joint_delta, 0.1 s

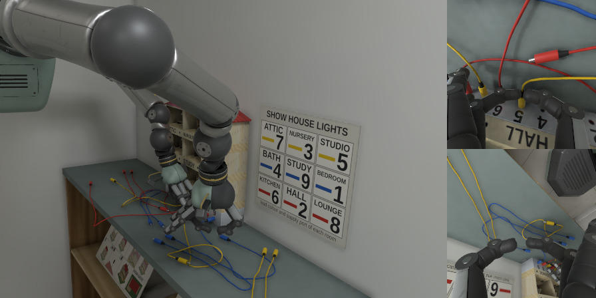R joints 70 80 -95 119 -54 -11 -16, 415 -345 131, 17 20 -97, -76 65 1, 12, tips 0 -16 129, 23 101 130, 0 14 131, -23 101 131. L joints 76 26 -119 90 -37 -18 62, 533 76 17, 23 -22 -95, -4 97 -23, 2, tips 0 12 129, 23 -86 141, 0 -8 130, -23 -85 141. Torso joints 873. Base. Camera -3 -1067 542, 50 83 -25, 86 -51 4

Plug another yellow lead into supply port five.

R500500500501500500500501t500500500i500501499m500500500r500501499 L502505501515495493505510t500503500i500483488m500493501r500484489 B500500500
